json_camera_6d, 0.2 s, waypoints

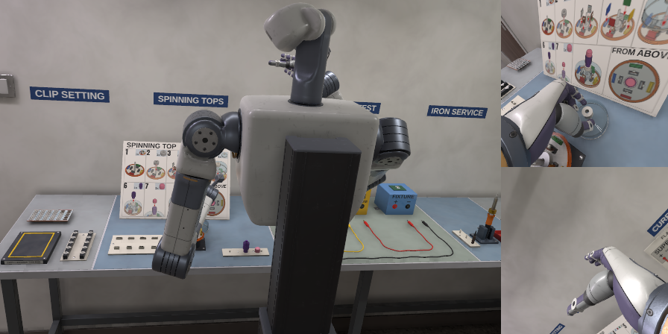R 94 -362 1445, -90 -31 29, 40 -37 84, 96, tips 15 -12 123, 21 106 124, 4 106 125, -13 107 122, -28 104 102. L -201 189 1575, 13 73 67, 83 29 -48, 20, tips 15 -23 124, 15 -72 125, 6 -44 74, -10 -41 66, -22 -39 59. Base. Camera 1594, 8 -93 -35
{"right": {"position": [0.094, -0.362, 1.445], "rotation": [0.150, -0.876, -0.459, 0.400, -0.370, 0.838], "gripper": 0.096, "thumb": [0.015, -0.012, 0.123], "index": [0.021, 0.106, 0.124], "middle": [0.004, 0.106, 0.125], "ring": [-0.013, 0.107, 0.122], "little": [-0.028, 0.104, 0.102]}, "left": {"position": [-0.201, 0.189, 1.575], "rotation": [0.547, -0.621, 0.561, 0.827, 0.295, -0.479], "gripper": 0.020, "thumb": [0.015, -0.023, 0.124], "index": [0.015, -0.072, 0.125], "middle": [0.006, -0.044, 0.074], "ring": [-0.010, -0.041, 0.066], "little": [-0.022, -0.039, 0.059]}, "base": [0.000, 0.000, 0.000]}

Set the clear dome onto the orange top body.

{"right": {"position": [0.094, -0.362, 1.445], "rotation": [0.150, -0.876, -0.459, 0.400, -0.370, 0.838], "gripper": 0.096, "thumb": [0.015, -0.012, 0.123], "index": [0.021, 0.106, 0.124], "middle": [0.004, 0.106, 0.125], "ring": [-0.013, 0.107, 0.122], "little": [-0.028, 0.104, 0.102]}, "left": {"position": [-0.201, 0.190, 1.575], "rotation": [0.547, -0.621, 0.562, 0.827, 0.295, -0.479], "gripper": 0.016, "thumb": [0.015, -0.027, 0.124], "index": [0.015, -0.067, 0.125], "middle": [0.006, -0.044, 0.074], "ring": [-0.010, -0.041, 0.066], "little": [-0.021, -0.039, 0.059]}, "base": [0.000, 0.000, 0.000]}
